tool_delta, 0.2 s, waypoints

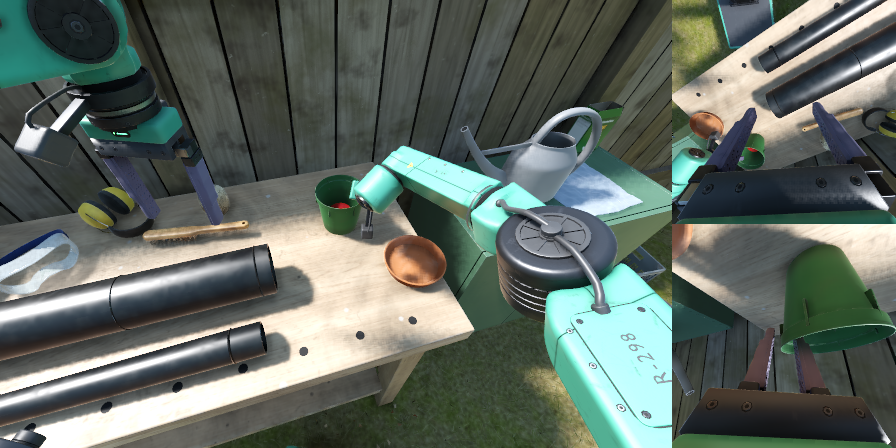R 71 506 554, -1 70 71, -98 -15 13, 26. L -204 278 273, 0 100 0, -99 0 13, 80. Camera 1489, 0 74 67, 100 0 0

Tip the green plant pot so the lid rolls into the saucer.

R499500501500500500497 L500500500500500500500
